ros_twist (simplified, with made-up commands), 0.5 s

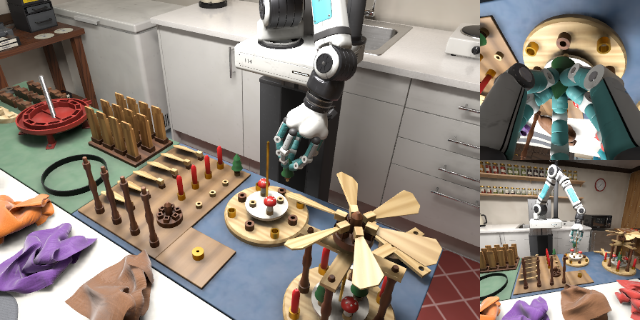R 452 258 970, 23 -24 -94, 89 45 10, 14, tips 0 -15 147, 13 -4 146, 9 12 147, -9 12 147, -15 -5 146. Base. Camera 1142 616 1509, -66 -49 -57, -58 81 -2

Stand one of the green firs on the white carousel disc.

twist: {linear: {x: 0.095, y: 0.013, z: -0.010}, angular: {x: 0.00, y: 0.00, z: -0.02}}
gripper: {position: 0.000}
thumb: {thumb_x: 0.000, thumb_y: 0.000, thumb_z: 0.000}
index: {index_x: 0.000, index_y: 0.000, index_z: 0.000}
middle: {middle_x: 0.000, middle_y: 0.000, middle_z: 0.000}
ring: {ring_x: 0.000, ring_y: 0.000, ring_z: 0.000}
little: {little_x: 0.000, little_y: 0.000, little_z: 0.000}
cmd_vel: {linear: {x: 0.000, y: 0.000}, angular: {z: 0.000}}
